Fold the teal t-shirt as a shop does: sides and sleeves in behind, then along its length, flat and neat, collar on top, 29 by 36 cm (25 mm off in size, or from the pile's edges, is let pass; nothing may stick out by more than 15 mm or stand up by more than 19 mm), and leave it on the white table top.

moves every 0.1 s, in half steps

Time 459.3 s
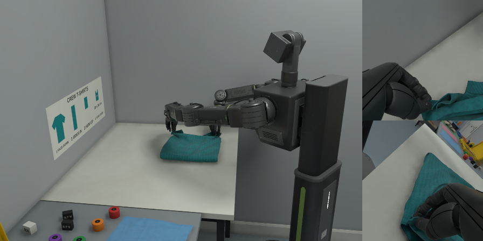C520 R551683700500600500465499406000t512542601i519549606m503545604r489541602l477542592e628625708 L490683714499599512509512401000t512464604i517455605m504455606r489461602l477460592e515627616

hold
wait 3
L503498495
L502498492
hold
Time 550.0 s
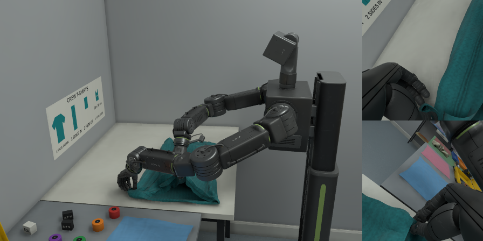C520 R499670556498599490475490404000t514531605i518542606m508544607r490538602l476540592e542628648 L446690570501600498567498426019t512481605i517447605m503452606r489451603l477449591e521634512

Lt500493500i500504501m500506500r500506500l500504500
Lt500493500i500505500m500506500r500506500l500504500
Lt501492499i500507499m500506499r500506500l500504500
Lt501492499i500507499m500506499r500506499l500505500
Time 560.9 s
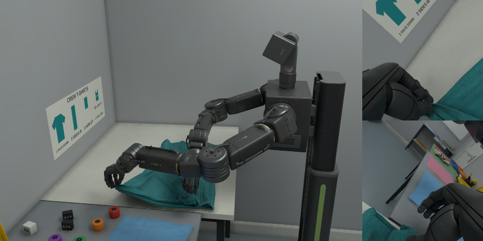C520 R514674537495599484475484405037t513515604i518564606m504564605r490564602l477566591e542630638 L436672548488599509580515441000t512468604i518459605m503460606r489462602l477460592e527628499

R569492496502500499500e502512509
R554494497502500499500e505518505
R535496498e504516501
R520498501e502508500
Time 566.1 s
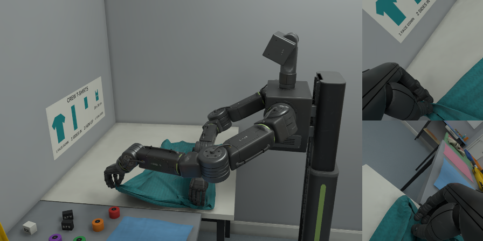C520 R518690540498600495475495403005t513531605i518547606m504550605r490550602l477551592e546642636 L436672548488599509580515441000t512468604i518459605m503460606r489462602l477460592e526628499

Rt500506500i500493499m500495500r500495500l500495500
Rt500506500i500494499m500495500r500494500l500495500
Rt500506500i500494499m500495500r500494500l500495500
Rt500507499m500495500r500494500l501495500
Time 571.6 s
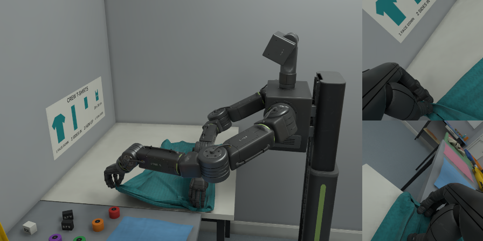C520 R518690540499600495475495403034t512517604i518561605m503566604r489562602l476563592e546642636 L436672548488599509580515441000t512468604i518459605m503460606r489462602l477460592e526628499

hold
Rm500497500
Rm500495500
hold
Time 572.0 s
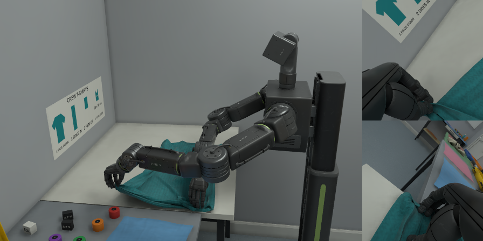C520 R518690540499600495475495403037t512515605i518564605m503566605r490564602l477565592e546642636 L436672548488599509580515441000t512468604i518459605m503460606r489462602l477460592e526628499

hold
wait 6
R503498503500500502500
R503500505501500506500
R505500505500500510500
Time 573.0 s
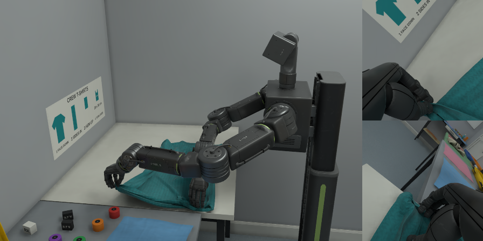C520 R519690540498600495475495403037t512515605i518564605m503564605r490564602l477565592e546642636 L436672548488599509580515441000t512468604i518459605m503460606r489462602l477460592e526628499

R505500505500502516500e508516510
R507500506500502518500
R506502508500502518500e512528511
R506502508498502516500
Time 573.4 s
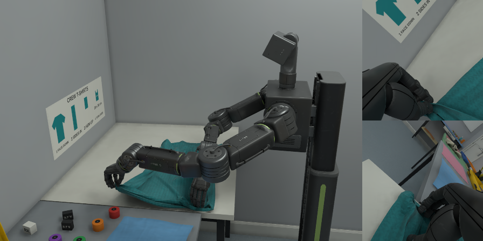C520 R519690541489599495475492404036t513516604i518564605m503564605r490564602l477565592e547644638 L436672548488599509580515441000t512468604i518459605m503460606r489462602l477460592e526628499

R504502507499500512500t500499500
R503502505498500508500t500498500
hold
Rt500497500
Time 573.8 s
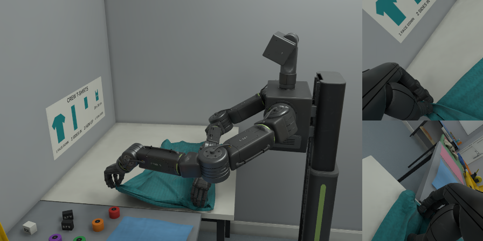C520 R519690541483598494475490404035t513517604i518564605m503564605r490564602l477565592e548646639 L436672548488599509580515441000t512468604i518459605m503460606r489462602l477460592e526628499

hold
Rt500496500
hold
Rt500500501i500498500m500498500r500497500l500498500
Rt500503500i500496500m500496500r500495500l500496500
Rt500504500i500496500r500495500l500496500
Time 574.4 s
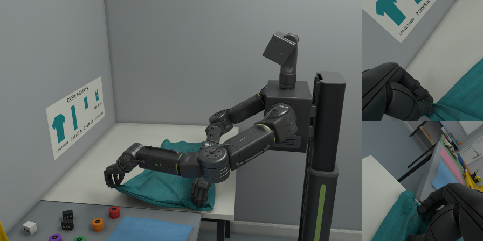C520 R519690541483598494475490404032t512517604i518561605m503562605r490560602l477563592e548646639 L436672548488599509580515441000t512468604i518459605m503460606r489462602l477460592e526628499

Rt500504500i500496500m500496500r500494500l500496500
R502502500t501504500i500496500m500496500r500494500l500495500
Ri500496500m500496500r500494500l500495500
Rt501503500i500496500m500496500r500494500l500495500
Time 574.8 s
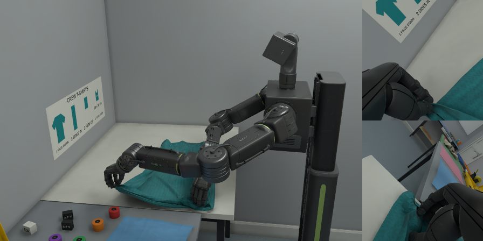C520 R519690541483598494475490404024t512520604i518557605m503557605r489554603l477557592e548646639 L436672548488599509580515441000t512468604i518459605m503460606r489462602l477460592e526628499

Rt501503500i500496500m500496500r500494500l500494500
Rt501503500i500496500m500496500r500494500l500494500
Rt500504500i500496500m500496500r500494500l500494500
Rt500504500i500496500m500496500r500494500l500494500
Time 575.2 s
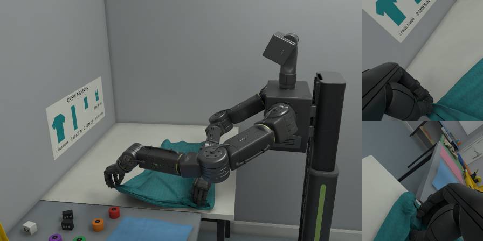C520 R519690541483598494475490404017t512523604i518552605m503553605r489547603l476550592e548646639 L436672548488599509580515441000t512468604i518459605m503460606r489462602l477460592e526628499

Rt500504500i500495500m500496500r500494499l501494500
Rt501504500i500495500m500496500r500494499l501494500
Rt501505500i500495500m500496500r500494499l501494500
Rt501505500i500495500m500495500r500496500l500494500
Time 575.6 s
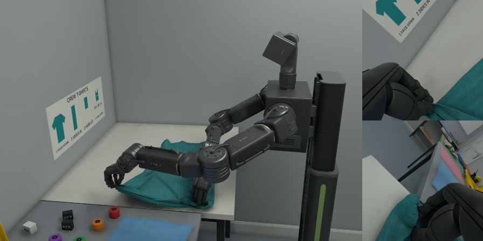C520 R519690541483598494475490404010t512526605i518548606m503549605r489540602l477543592e548646639 L436672548488599509580515441000t512468604i518459605m503460606r489462602l477460592e526628499

Rt501506500i500494500m500495500
Rt501507500i500493499m500495500
Rt501508500i500492498m500494500
Rm500494499
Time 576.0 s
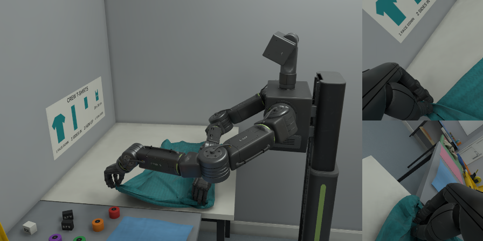C520 R519690541483598494475490404002t512529606i518542605m503545607r489539602l477540592e548646639 L436672548488599509580515441000t512468604i518459605m503460606r489462602l477460592e526628499

Rt501503499m500493499
Rt501512496i499495498m500496498
Rt503526490i498488495m501493496
Rt505537482i497483491m501490494
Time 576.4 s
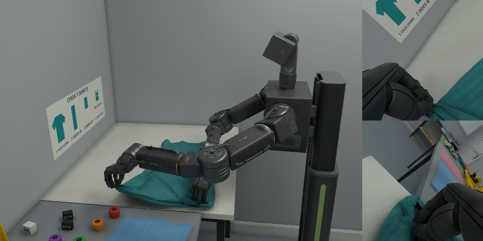C520 R519690541483598494475490404000t512529605i518541605m503543606r489538602l477540592e548646639 L436672548488599509580515441000t512468604i518459605m503460606r489462602l477460592e526628499

Rt505539480i497480490m501489494
hold
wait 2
Rt504535480
hold
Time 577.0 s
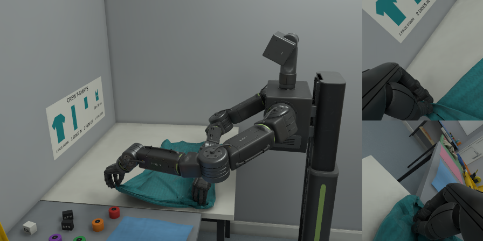C520 R519690541483598494475490404000t513533605i519542606m507543606r489538602l477540592e548646639 L436672548488599509580515441000t512468604i518459605m503460606r489462602l477460592e526628499

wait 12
R502496500
R504490499
R505478497499502498500 L501496502
R507468496497502495500
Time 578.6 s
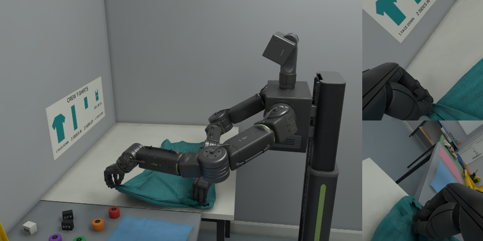C520 R519688541484598494474490404000t513533605i519542606m507543606r489538602l477540592e548646639 L436672548488599509580515441000t512468604i518459605m503460606r489462602l477460592e526628499

R512458493495502495500 L503494503
R514452491495502495500
R517452488495502495500 L504494501
R520454484496504493500
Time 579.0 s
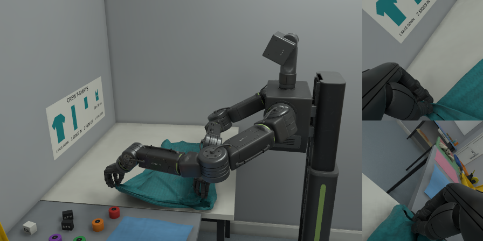C520 R521681539487599491473488405000t514533605i519542606m507543606r489538602l477540592e547644639 L436672549488599509580515441000t512468604i518459605m503460606r489462602l477460592e526628499

R525456481494504492500
R530460478494506492500 L502496500
R533462475494506492500 L502494500
R538466472494506492500 L502494499
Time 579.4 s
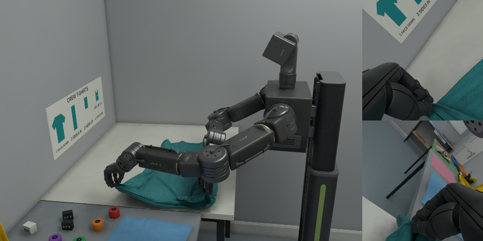C520 R525676536490599489470487406000t514533605i519542606m507543606r489538602l477540592e547643637 L436672548488599509580515441000t512468604i518459605m503460606r489462602l477460592e526628499

R538470472494506492500e494484480
R535476473496504493500e490472483
R529482480497504495500e491474486 L502496500
R524488485e496486491
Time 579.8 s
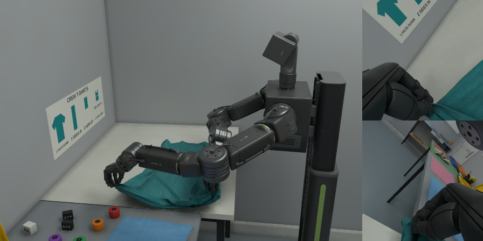C520 R531672532494599487466485407000t514533605i519542606m507543606r489538602l477540592e546640634 L436671548488599509580515441000t512468604i518459605m503460606r489462602l477460592e526627499

R517492490499502498500e500496492
Re499498494
hold
hold
hold
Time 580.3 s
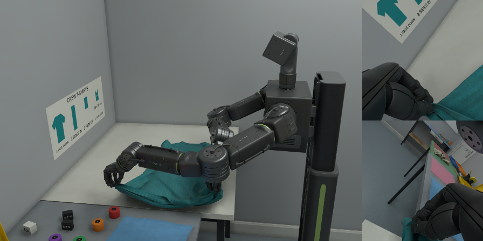C520 R532671531495599486466485407000t514533605i519542606m507543606r489538602l477540592e545639633 L436671548488599509580515441000t512468604i518459605m503460606r489462602l477460592e526627499

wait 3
R506498501
R512500501500504500500 L502498500
R518500500500506500500 L500500502500502500500
R525502500498508500500 L499502504
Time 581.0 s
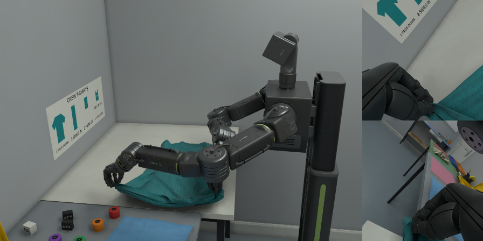C520 R534671531495599486464486408000t514533605i519542606m507543606r489538602l477540592e546640633 L435671548488599509579515441000t512468604i518459605m503460606r489462602l477460592e526627499

R529504501500510500500 L497502503500504500500
R533504500500510500500 L497504503
R537504501500512500500 L495504505500504500500
R539504499500512502500 L495504505500504500500
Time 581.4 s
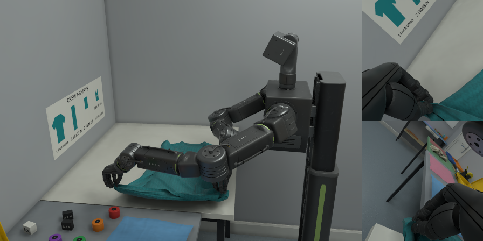C520 R538672531494599487459485410000t514533605i519542606m507543606r489538602l477540592e547642632 L435672549488599509578515440000t512468604i518459605m503460606r489462602l477460592e525628500

R537504501500512502500 L495502505500504500500
R533502500500510500500 L497502503
R525502500500508500500 L498502501
R521500499500506500500 L500500502500502500500
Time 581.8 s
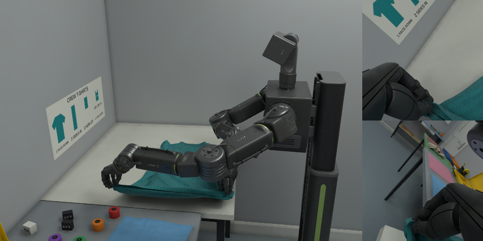C520 R543673530493599487454485413000t514533605i519542606m507543606r489538602l477540592e548644631 L433673549488599510577515438000t512468604i518459605m503460606r489462602l477460592e525629502

R515500499500504500500
L501498502
hold
hold
